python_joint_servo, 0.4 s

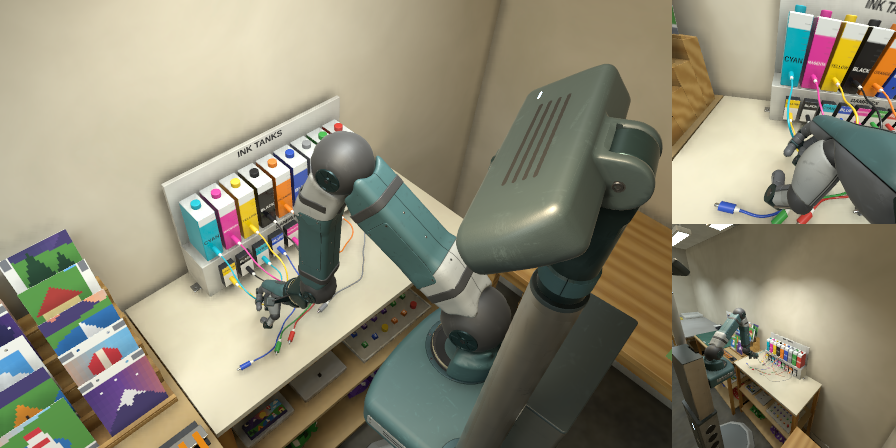R joints -12 44 134 -38 49, 497 130 102, 11 49 -86, 89 -43 -13, 14, tips 18 27 107, 17 67 108, 6 43 74. Torso joints 788. Base. Camera -110 531 1197, 46 -50 -74, -73 -68 1
arm.servo_j([-0.211, 0.760, 2.340, -0.656, 0.864])
arm.gripper.move(0.014)
arm.move_thumb(0.018, 0.027, 0.107)
arm.move_index(0.017, 0.067, 0.108)
arm.move_middle(0.006, 0.043, 0.074)
torso.move(0.788)
base.move(0.000, 0.000, 0.000)

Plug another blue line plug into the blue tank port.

arm.servo_j([-0.335, 0.950, 2.280, -0.848, 0.729])
arm.move_thumb(0.018, 0.026, 0.107)
